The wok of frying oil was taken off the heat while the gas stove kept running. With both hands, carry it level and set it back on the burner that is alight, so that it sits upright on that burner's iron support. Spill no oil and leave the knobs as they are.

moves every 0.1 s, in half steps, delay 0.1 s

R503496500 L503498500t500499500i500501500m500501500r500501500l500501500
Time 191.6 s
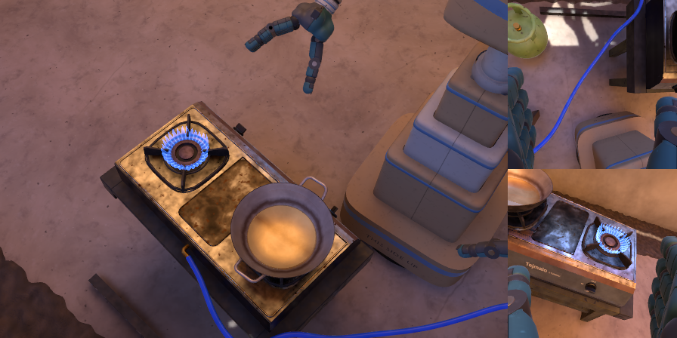C561 R514793494439551439421469553156t500404681i543593684m514593684r486593684l457593684e596719594 L626791342458590492434476571156t500597680i543407683m514407683r486407683l457407683e709757402

R497494490499502496500t500506500i500494500m500494500r500494500l500494500 L491498502500502500500t500494500i500506500m500506500r500506500l500506500
R493494472500504487500t500511500i500489500m500489500r500489500l500489500 L474500503501504502500t500488500i500512500m500512500r500512500l500512500
R491498453500506477500t500511500i500489500m500489500r500489500l500489500 L457502504500506503500t500488500i500512500m500512500r500512500l500512500
R490500439499508470500t500510499i500489500m500489500r500489500l500489500 L443504505500508503500t500490500i500511500m500511500r500511500l500511500
R495504435501508466500t500509499i500489500m500489500r500489500l500489500 L435504505502510503500t500490499i500511500m500511500r500511500l500511500
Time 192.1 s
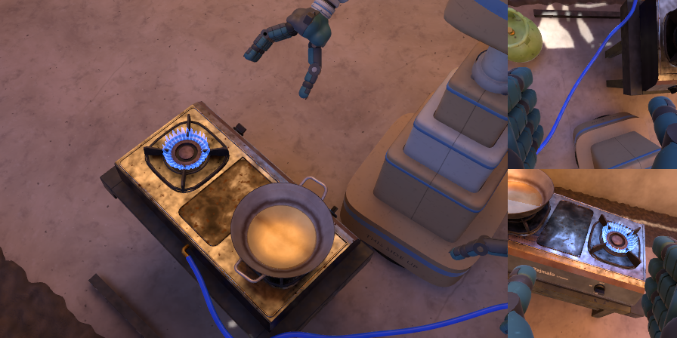C561 R512793484445559442420482557139t500415681i543580684m514580684r486580684l457580684e588724590 L617792343456590494438474574138t500584681i543421684m514421684r486421684l457421684e700758403

R500508436501506466500t500509499i500489499m500489499r500489499l500489499 L434502506502510503500t500490499i500511500m500511500r500511500l500511500
R504510438501504466500t500510499i500490499m500490499r500490499l500490499 L435502505501510504500t500490500i500511500m500511500r500511500l500511500
R506510439503504465500t500510500i500489500m500489500r500489500l500489500 L437502507501510504500t500489500i500511500m500511500r500511500l500511500
R505508442503504465500t500511500i500488500m500488500r500488500l500488500 L437502507502510503500t500489500i500511500m500511500r500511500l500511500
R505510445503504465500t500511500i500488500m500488500r500488500l500488500 L434502506502510503500t500489500i500511500m500511500r500511500l500511500
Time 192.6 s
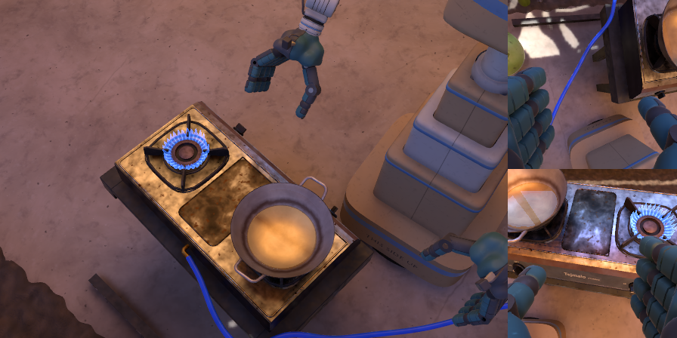C561 R512797467464575445422507562108t500429681i543563684m514563684r486563684l457563684e576736576 L598794344454589501446471579107t500570681i543437684m514437684r486437684l457437684e683756401

R505510448504504466500t500511500i500488500m500488500r500488500l500488500 L435502505501510504500t500489500i500511500m500511500r500511500l500511500
R504508451504506466500t500511500i500488500m500488500r500488500l500488500 L435502505499510506500t500489500i500511500m500511500r500511500l500511500
R504508453506506465500t500511500i500488500m500488500r500488500l500488500 L437504507499510506500t500489500i500512500m500512500r500512500l500512500
R502508455506506465500t500511500i500488500m500488500r500488500l500488500 L438502506499510506500t500489500i500512500m500512500r500512500l500512500
R501506456504506466500t500511500i500488500m500488500r500488500l500488500 L435502505499510506500t500489500i500512500m500512500r500512500l500512500
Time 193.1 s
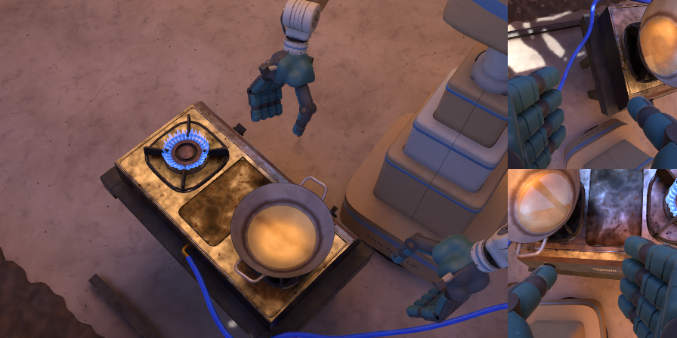C561 R513801453488586450432530567076t500443681i543545684m514545684r486545684l457545684e564744558 L579796346451587507456468584076t500556681i543454684m514454684r486454684l457454684e670751399

R502506458504506466500t500511500i500488500m500488500r500488500l500488500 L435502505499512506500t500489500i500512500m500512500r500512500l500512500
R503506462505506468500t500512500i500488500m500488500r500488500l500488500 L437502507498512507500t500488500i500513500m500513500r500513500l500513500
R505504461505506468500t500512500i500488500m500488500r500488500l500488500 L437500507496510508500t500488499i500512499m500512499r500512499l500512499
R504504463504506466500t500512500i500495500m500495500r500495500l500495500 L438500508496510508500t500488499i500506499m500506499r500506499l500506499
R504504463502506468500t500512500i500496500m500496500r500496500l500496500 L438500508495510509500t500487500i500505500m500505500r500505500l500505500
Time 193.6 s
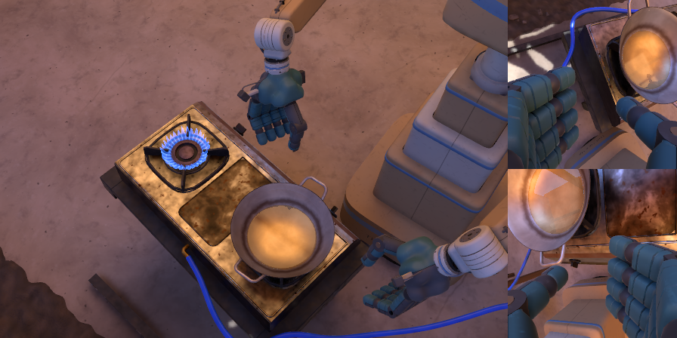C561 R514804442514587453448547572045t500458681i543528684m514528684r486528684l457528684e555747541 L560798348447584512468467589044t500541680i543471683m514471683r486471683l457471683e657744396

R503504465502508468500t500513500 L437502507492510509500t500492500i500500501m500500501r500500501l500500501
R504502466502508468500t500505498i500496499m500496499r500496499l500496499 L438500508490512510500t500495499i500503500m500503500r500503500l500503500
R505502468500508467500t500503500i500499500m500499500r500499500l500499500 L438498508489512511500t500498500i500501500m500501500r500501500l500501500
R506504469500508467500t500502499 L438500508487510510500t500498499i500502499m500502499r500502499l500502499
R506504475499508473500t500509498i500497499m500497499r500497499l500497499 L446498509487510510500t500491498i500504499m500504499r500504499l500504499
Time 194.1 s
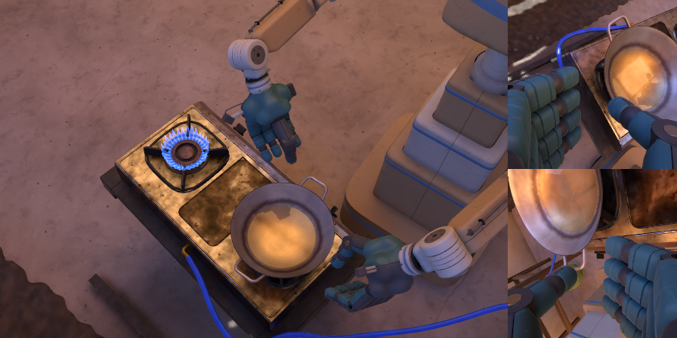C561 R515806432538579452471560575033t500467680i543526683m514526683r486526683l457526683e548747525 L541799350441580511481472594034t500534680i543473684m514473684r486473684l457473684e645734394

R504500482499508480500t500502500i500501500m500501500r500501500l500501500 L462496507489508509500t500498500i500501500m500501500r500501500l500501500
R505498491500504487500t500503500i500499500m500499500r500499500l500499500 L482496506494504505500t500499500
R503496495t500500501i500501501m500501501r500501501l500501501 Lt500494499i500502500m500502500r500502500l500502500
L505494503t500500501i500499500m500499500r500499500l500499500
Ri500501500m500501500r500501500l500501500 Lt500500501
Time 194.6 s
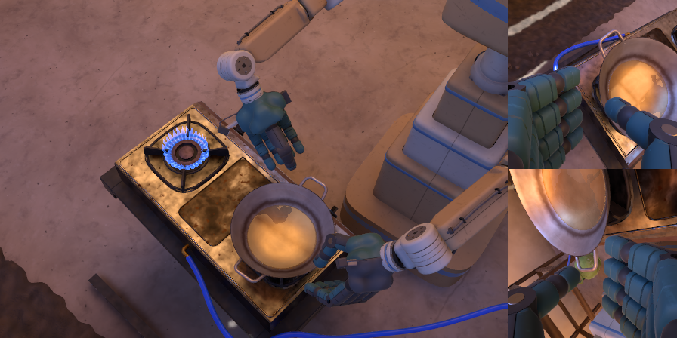C561 R515806429545574450480563575029t500471680i543526684m514526684r486526684l457526684e547746520 L535800351438578510486477596027t500528679i543476683m514476683r486476683l457476683e641730393

L504494502498500501500
hold
hold
R504492502
hold
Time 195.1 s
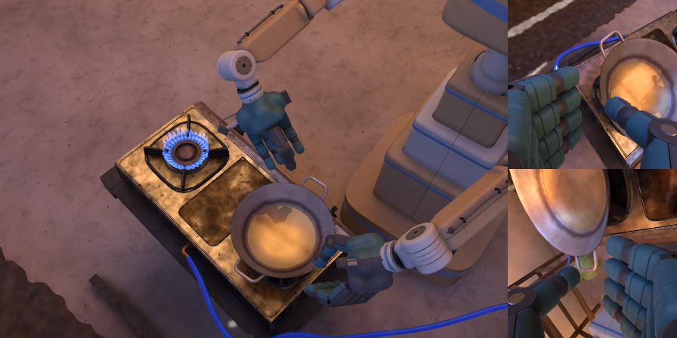C561 R515806429544574450480563575030t500470680i543526683m514526683r486526683l457526683e547746520 L534800351438578509486477596030t500530680i543474683m514474683r486474683l457474683e641730393

hold
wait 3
R503494500
Re495504494 Le493498495
hold
Re493510495 L507494505e495506497
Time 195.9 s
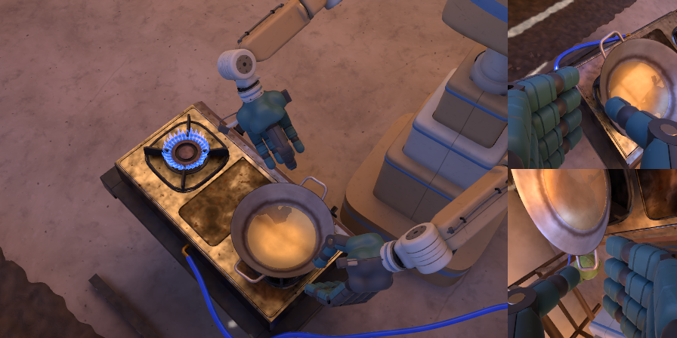C561 R515806430544574450480563575030t500470680i543526683m514526683r486526683l457526683e546747521 L535800351438578509486477596030t500530680i543474683m514474683r486474683l457474683e642732394

Re493512495 Le495510497
Re492516496 Le495514497
Re492514496 Le493512495
Re490516497 L502494503e493514495
Re490518497 L502494503e494516492
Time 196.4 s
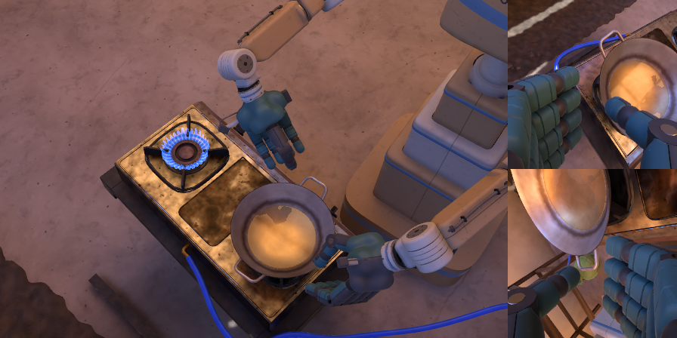C561 R515806430544574450480563575030t500470680i543526683m514526683r486526683l457526683e545752523 L535799351438578509486477596030t500530680i543474683m514474683r486474683l457474683e643739394

R503494500e489520499 Le494520492
Re489520499 Le494522492
Re488522497 Le494524492
Re486524498 Le494526492
Re486524498 Le493528491
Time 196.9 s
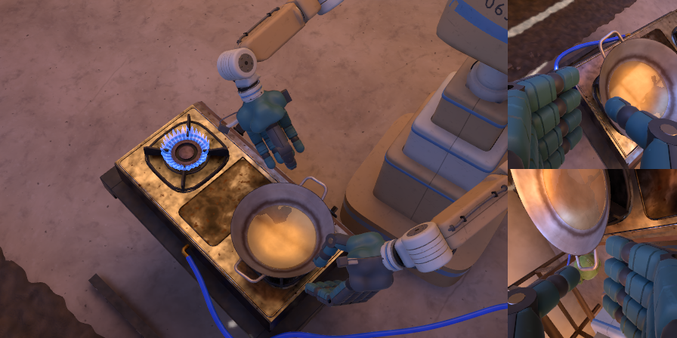C561 R515805430544575450480562576030t500470680i543526683m514526683r486526683l457526683e542758525 L535799351438578509486477596030t500530680i543474683m514474683r486474683l457474683e643749394

Re484524500 Le493528491
R502494499e484526500 Le491528489
Re482526499 Le491530489
Re482526499 L501494502e490530487
Re482524499 Le490530487
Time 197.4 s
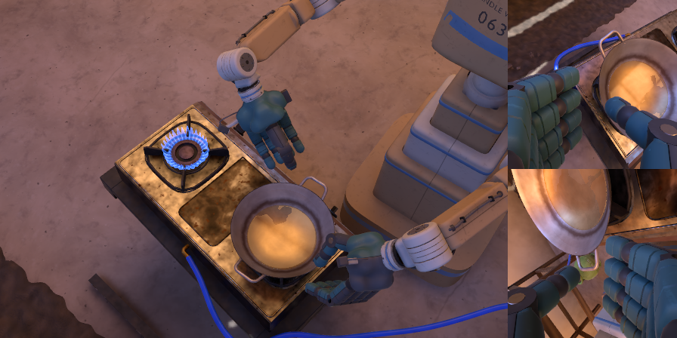C561 R515805430544575450480562576030t500470680i543526683m514526683r486526683l457526683e538764528 L535799351438578509485477596030t500530680i543474683m514474683r486474683l457474683e642760393

Re482524499 Le490528487
Re482524499 Le492528486
Re482522499 L504496502e490528485
Re480522498 Le490528485
Re480522498 L501496502501500502500e489528483
